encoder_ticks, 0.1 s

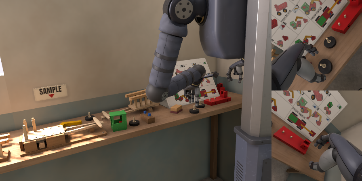R joints 11 28 -11 106 33 -71 -5, 530 -249 144, 5 -2 -100, 93 38 4, 50, tips 15 14 124, 24 79 125, 6 79 125, -10 40 66, -22 39 59. L joints 9 17 -51 108 -11 -78 54, 425 48 59, 0 0 -100, -100 0 0, 71, tips 15 -4 125, 23 -89 125, 7 -90 125, -10 -40 66, -22 -39 59. Torso joints 831. Base. Camera -732 455 443, 97 -6 -24, -8 -99 -7
2169,2372,1928,3260,2418,1246,1992,50,15,14,124,24,79,125,6,79,125,-10,40,66,-22,39,59,2154,2246,1470,3282,1920,1158,2667,71,15,-4,125,23,-89,125,7,-90,125,-10,-40,66,-22,-39,59,831,0,0,2048

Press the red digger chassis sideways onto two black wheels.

2187,2398,1907,3223,2506,1278,1885,50,15,15,124,24,79,125,6,79,125,-10,40,67,-21,39,60,2154,2246,1470,3281,1920,1158,2667,70,15,-4,125,23,-89,125,7,-91,125,-10,-40,65,-21,-39,59,831,0,0,2048
